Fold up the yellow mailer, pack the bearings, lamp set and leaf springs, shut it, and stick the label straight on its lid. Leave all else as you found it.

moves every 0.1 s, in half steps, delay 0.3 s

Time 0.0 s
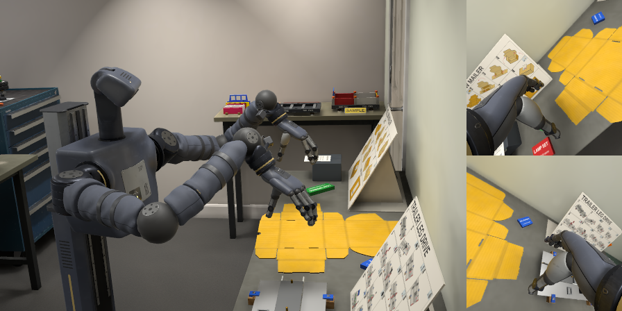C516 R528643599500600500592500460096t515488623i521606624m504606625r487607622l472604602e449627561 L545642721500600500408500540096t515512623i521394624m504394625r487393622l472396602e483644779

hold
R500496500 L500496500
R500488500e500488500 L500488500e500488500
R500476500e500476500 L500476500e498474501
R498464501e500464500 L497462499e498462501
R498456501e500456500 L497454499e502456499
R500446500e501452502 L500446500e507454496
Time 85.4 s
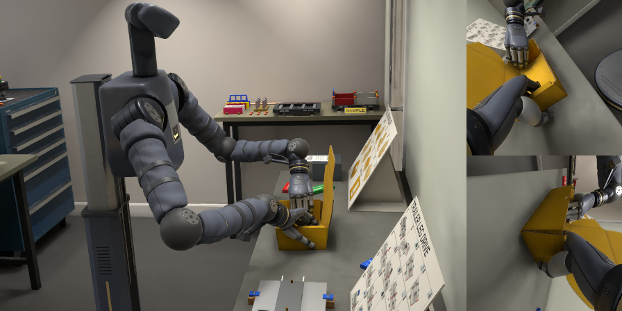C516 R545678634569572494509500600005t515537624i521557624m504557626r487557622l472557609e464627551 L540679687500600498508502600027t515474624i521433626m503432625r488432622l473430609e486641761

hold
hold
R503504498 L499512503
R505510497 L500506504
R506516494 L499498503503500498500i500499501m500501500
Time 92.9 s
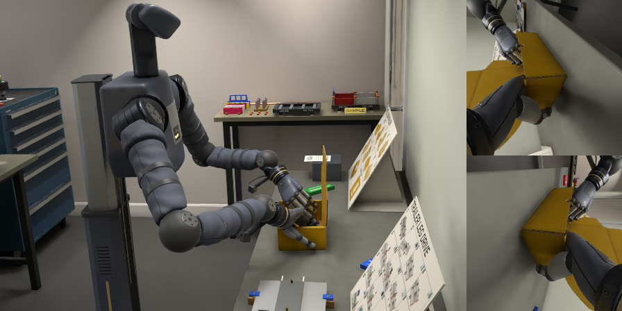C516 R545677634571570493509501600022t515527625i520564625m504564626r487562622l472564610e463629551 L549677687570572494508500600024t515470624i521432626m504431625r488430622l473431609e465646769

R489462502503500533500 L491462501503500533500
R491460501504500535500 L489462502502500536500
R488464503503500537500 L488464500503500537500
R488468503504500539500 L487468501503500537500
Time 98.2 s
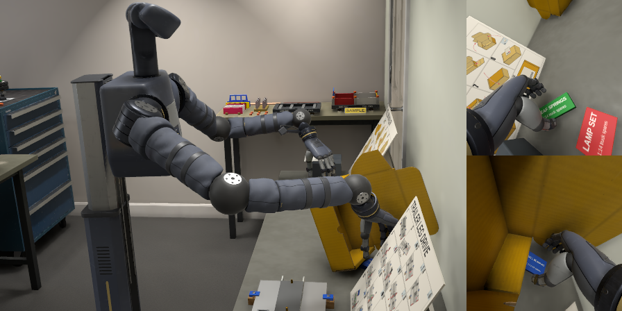C516 R583669600500600500575500566066t515506625i521587625m504587625r487588621l473590609e491611561 L566669753500600500447500585064t515493624i521414625m504414626r488413622l473411609e478627783

R505480476509492511500t500511500i500488500m500488500r500488500l500488500
R499472470513488514500t500510500i500495500m500495500r500494500l500495500
R482460473516484516500t500503500i500496500m500495500r500495500l500497500
R462456478517482518500t500503500
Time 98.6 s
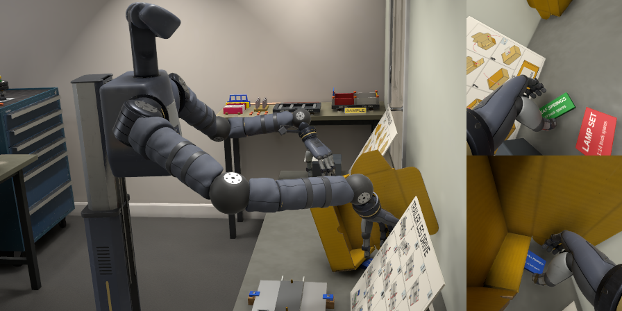C516 R583668599498600502574500567056t515511625i521581626m504582625r487583622l473582609e492611561 L566669753500600500447500585064t515493624i521414625m504414626r488413622l473411609e478627783

R450454483516484519500t500502499i500497499m500498499
R447454485516484519500t500511498i500493499m500497499
R448454486516484519500t500501500i501500500m500499500
R453458488515486517500m500500501e490480483
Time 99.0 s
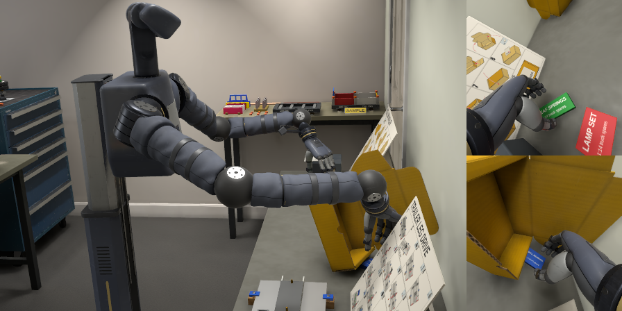C516 R579660594486598511566501575040t515519625i521573626m504573625r487574622l473576609e494608562 L566669753500600500447500585064t515493624i521414625m504414626r488413622l473411609e478627783

R470474492509492511500e496486489
Ri500501500
hold
hold
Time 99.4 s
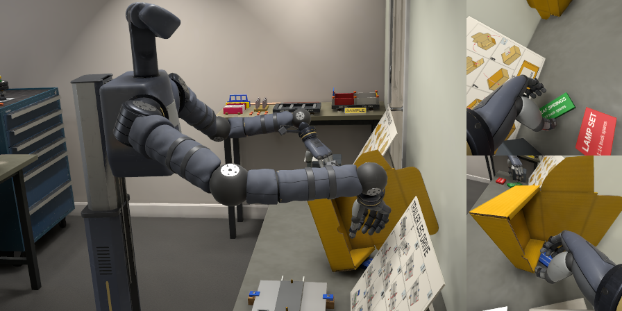C516 R568650591472594520557500582034t515523624i521571625m504572625r487573621l473575609e492605558 L566669753500600500447500585064t515493624i521414625m504414626r488413622l473411609e478627783

hold
hold
R493502504t500506500i500495500m500494500r500495500l500495500
R487506510
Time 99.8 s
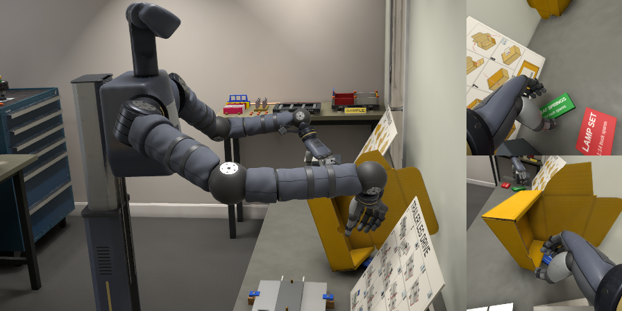C516 R567649591469593521556500583036t515521625i521572625m504572626r487573621l473575609e492604558 L566669753500600500447500585064t515493624i521414625m504414626r488413622l473411609e478627783

R478510518i500495500m500494500r500495500l500495500
R469512523t500504499m500498499r500493500l500493500
R466516525t501516496i499491498m500495498
R468514524t500503500i500497500m500499500
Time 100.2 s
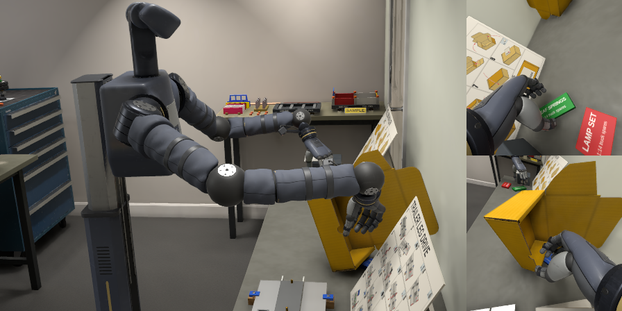C516 R565650592469593520557500582027t515526625i521568625m504567626r487569622l473571609e491605557 L566669753500600500447500585064t515493624i521414625m504414626r488413622l473411609e478627783

R468514524t501511497i500493498m500496499
R471514522t499495502i500501501m500499501
R482508513t500505498i500496499m500498499
R493502504t499494502i500502501m500500501
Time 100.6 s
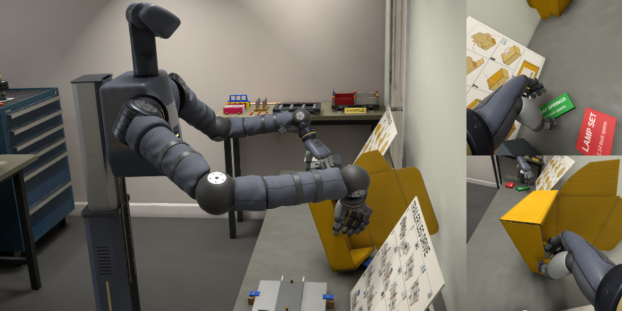C516 R558653597470593520557500582013t516535623i521562625m504564625r487563622l473565609e485608552 L566669753500600500447500585064t515493624i521414625m504414626r488413622l473411609e478627783

hold
Rt499498502i500499501m500497501r500496500l500496500
Rt500503501i500497501m500495500r500495500
Rt500505500i500495500m500495500r500495500l500495500 L500500500
